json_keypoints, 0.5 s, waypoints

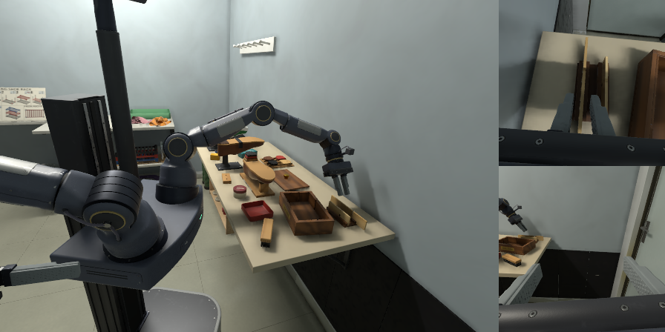R 175 -480 1091, 91 42 -7, 42 -89 16, 110. L 705 244 907, 28 -55 -79, -89 -45 0, 22. Base. Camera 418 -653 1358, -10 92 -38, 99 12 5
{"right": {"points": [66.0, -529.8, 1099.7, 147.4, -421.9, 1080.9, 202.2, -538.0, 1101.7]}, "left": {"points": [672.2, 309.4, 1002.0, 686.7, 234.5, 907.0, 724.0, 253.3, 907.1]}, "base": [0.0, 0.0, 0.000]}

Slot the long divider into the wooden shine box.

{"right": {"points": [66.1, -529.7, 1099.7, 147.5, -421.9, 1080.8, 202.3, -537.9, 1101.8]}, "left": {"points": [687.9, 274.9, 953.4, 701.9, 200.1, 858.3, 739.3, 218.6, 858.4]}}
